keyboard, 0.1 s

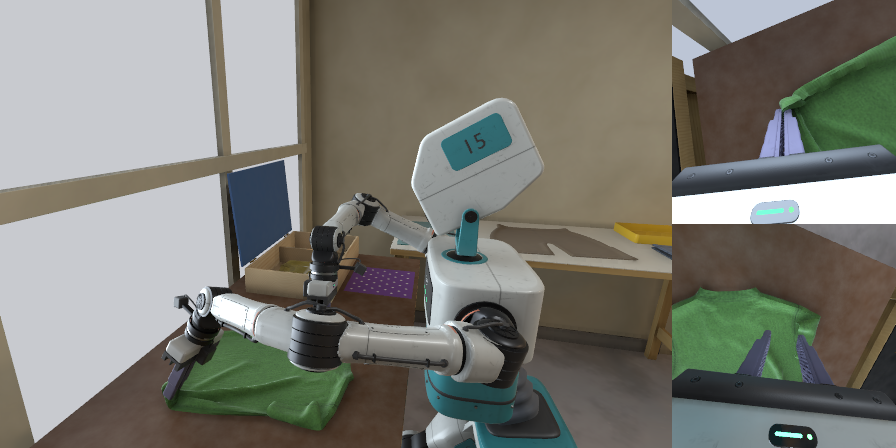R -35 514 751, -5 97 -23, -17 -24 -96, 45. L -373 595 703, -47 88 2, 34 16 93, 3. Base. Camera 631, 0 27 96, 100 0 0

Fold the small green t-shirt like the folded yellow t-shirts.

R> d2 s6 q1 L> d2 f1 s11 q1 z2 B 1 0 -0.8
